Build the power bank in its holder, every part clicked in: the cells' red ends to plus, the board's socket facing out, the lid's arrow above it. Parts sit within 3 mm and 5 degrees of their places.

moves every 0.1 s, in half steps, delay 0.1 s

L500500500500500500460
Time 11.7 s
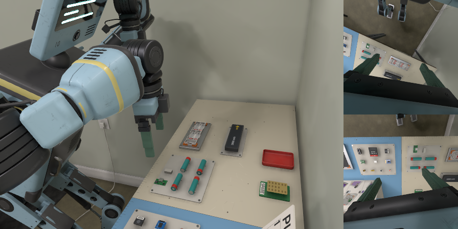C528 R480591386500600500515500599110e433550325 L462569476499600500514500599110e461536549

R498500490 L503506493500498500460
R496500472 L509514482500496500460
R493500455 L519528465500490500460
R491500443 L526540447500482500460
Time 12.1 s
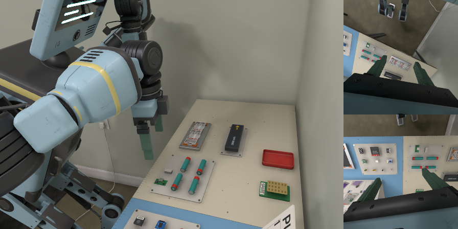C528 R479591382500600500515500599110e432551324 L463572473499600500512500599066e462536548

R490502437 L534552434500474500469
R490502435 L541562425500466500500
R490500433e457510470 L546568416498458500500
R490500437 L546568414498454500500
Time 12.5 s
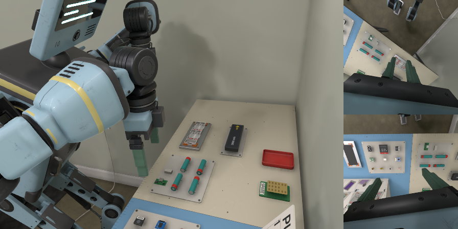C528 R477591368500600500515500599110e424555317 L471584459499600501490499600028e469538537

R492500445 L546568416498452498500
R493500453 L546568416500450498500e522514418
R495500468 L546568416500448500500e517514414
R498500486 L546566414498448500500
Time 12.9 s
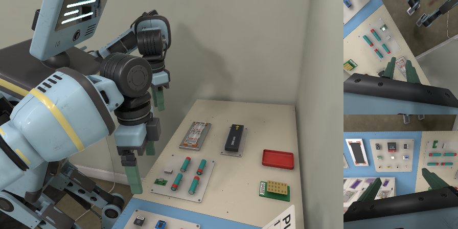C528 R475591357500600500515500599110e416557312 L481599441499600501455499589028e475541519

L546568414498448498500
L546568416500448498500
L548568416500450498500
L546568414498454498500
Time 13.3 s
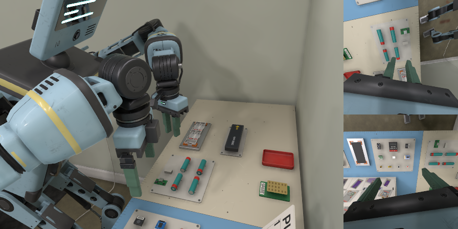C528 R475591356500600500515500599110e415557311 L491614422499600501425499566028e478547500

L544568418498460500500e490548408
L539568427500466500500
L532566443500474498500
L520566460498482498500
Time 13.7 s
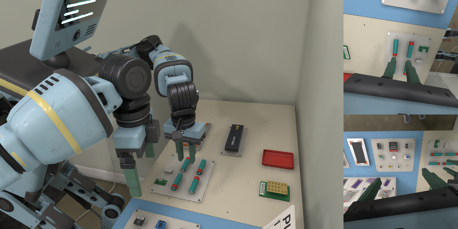C528 R475591356500600500515500599110e416557311 L500628406499600501410499543028e476558479

Re500500500 L513556480498490498500e499552478
L507544491e502544490
L501528496
hold
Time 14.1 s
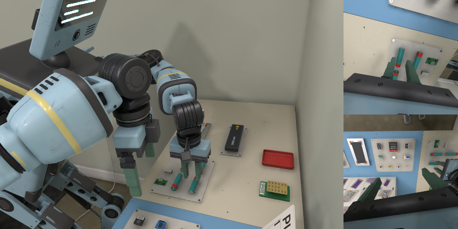C528 R475591356500600500515500599110e415557311 L502640402500600500407500537028e475569473

hold
L502498502500498500500
hold
hold
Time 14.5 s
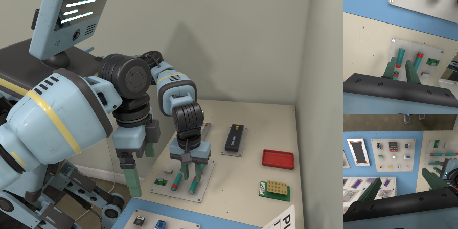C528 R475591356500600500515500599110e415557311 L502640402500600500407500536028e475570472

L500502500
L500508502
L503514504
L505520505
L505522505500498500500
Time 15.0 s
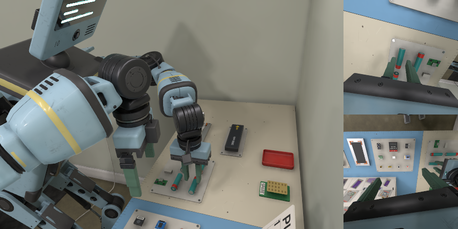C528 R475591356500600500515500599110e415557311 L503642402500600500407500536028e476571473

L503522504
L500520502
L500516500
L500512498
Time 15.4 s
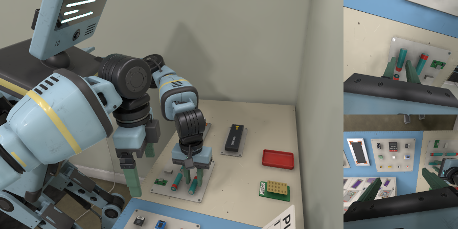C528 R475591356500600500515500599110e415557311 L503646403500600500406500535028e476574473

hold
L500502500
hold
hold
hold
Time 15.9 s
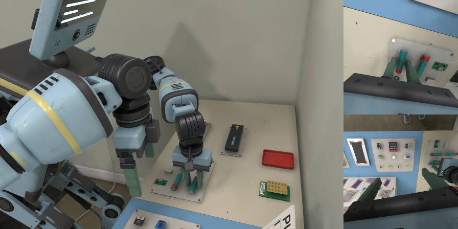C528 R475591356500600500515500599110e415557311 L503648403500600500406500535028e476575473

L500500500500500500472
hold
hold
hold
L500486500
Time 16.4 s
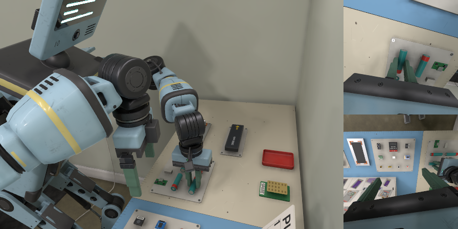C528 R475591356500600500515500599110e415557311 L503648403500600500406500535017e476575473

L501462504500504500500
L503442520500522500500
L509430545500550500500e518452550
L513442569500572500500e523456573
